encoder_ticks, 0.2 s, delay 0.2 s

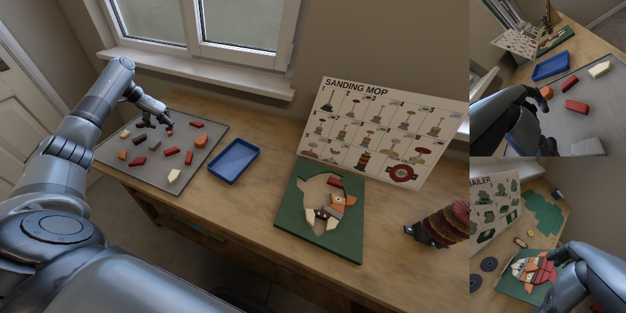R joints 129 88 -122 51 -96 109 -113, 489 -586 1181, -12 21 -97, -13 -97 -20, 96, tips 17 -13 122, 29 106 123, 6 107 125, -18 107 121. L joints 33 62 -6 59 95 -98 -82, 548 516 866, 0 -1 -100, -29 96 -1, 27, tips 17 -17 108, 27 -76 109, 6 -44 75, -13 -40 67. Torso joints 588. Base. Head 22 48. Camera 123 30 1341, 62 25 -74, 37 -93 0
3520,3048,665,2630,956,3283,761,96,17,-13,122,29,106,123,6,107,125,-18,107,121,2427,2756,1981,2718,3130,934,1119,27,17,-17,108,27,-76,109,6,-44,75,-13,-40,67,588,0,0,2048,2298,2595

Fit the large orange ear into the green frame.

3519,3049,664,2632,957,3282,763,96,17,-13,122,29,106,124,6,107,125,-18,107,121,2190,2850,2128,2796,3192,1036,1214,27,17,-17,108,27,-77,108,6,-44,75,-13,-40,66,589,0,0,2048,2297,2595
